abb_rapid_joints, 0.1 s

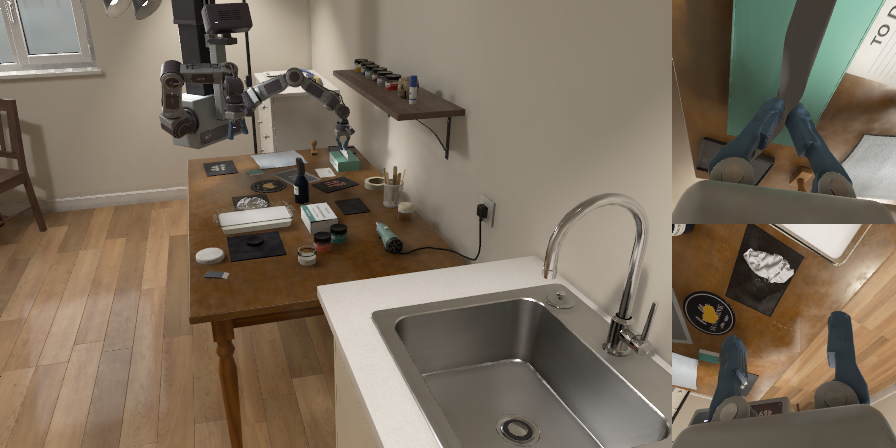R joints 157 23 42 96 75 -57 -36, 365 -214 323, 0 0 -100, 0 -100 0, 72. L joints 127 34 -7 73 20 -46 -92, 422 477 93, 1 0 -100, -71 -71 -1, 2. Torso joints 481. Base. Camera 1780 -1808 898, -48 77 -42, 86 52 -2
T_ROB_R: MoveAbsJ [157.2,22.7,42.4,96.2,75.4,-57.2,-35.8], vmax, fine, tool0;
T_ROB_R: g_MoveTo 72.0;
T_ROB_L: MoveAbsJ [127.3,34.2,-7.1,72.8,19.8,-46.0,-91.9], vmax, fine, tool0;
T_ROB_L: g_MoveTo 1.6;
Set_torso [481.1];
Set_base [0.0,0.0,0.0];

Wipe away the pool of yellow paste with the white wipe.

T_ROB_L: MoveAbsJ [142.0,31.8,-9.4,90.7,24.3,-41.7,-89.6], vmax, fine, tool0;
T_ROB_L: g_MoveTo 0.0;
